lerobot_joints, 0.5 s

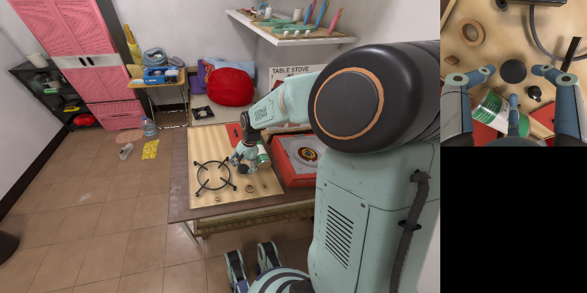R joints 0 14 112 0 43 -15, 419 3 49, -1 0 -100, 97 26 -1, 69, tips 0 -43 146, 37 22 147, -37 21 146. Torso joints 161. Base. Camera 58 194 610, 65 -14 -74, -21 -98 0
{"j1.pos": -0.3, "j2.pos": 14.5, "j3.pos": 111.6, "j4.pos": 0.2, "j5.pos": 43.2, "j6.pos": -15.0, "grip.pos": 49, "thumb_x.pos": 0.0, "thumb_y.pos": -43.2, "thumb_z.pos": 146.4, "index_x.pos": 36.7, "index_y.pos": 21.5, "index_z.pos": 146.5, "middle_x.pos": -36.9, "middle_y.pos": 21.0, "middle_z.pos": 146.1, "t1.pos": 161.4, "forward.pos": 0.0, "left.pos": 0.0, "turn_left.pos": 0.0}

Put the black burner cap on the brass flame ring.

{"j1.pos": -0.3, "j2.pos": 17.2, "j3.pos": 112.9, "j4.pos": 0.2, "j5.pos": 39.2, "j6.pos": -15.1, "grip.pos": 47, "thumb_x.pos": 0.0, "thumb_y.pos": -41.3, "thumb_z.pos": 146.9, "index_x.pos": 35.8, "index_y.pos": 20.5, "index_z.pos": 147.1, "middle_x.pos": -35.8, "middle_y.pos": 20.2, "middle_z.pos": 146.7, "t1.pos": 161.4, "forward.pos": -0.2, "left.pos": 0.0, "turn_left.pos": 0.0}
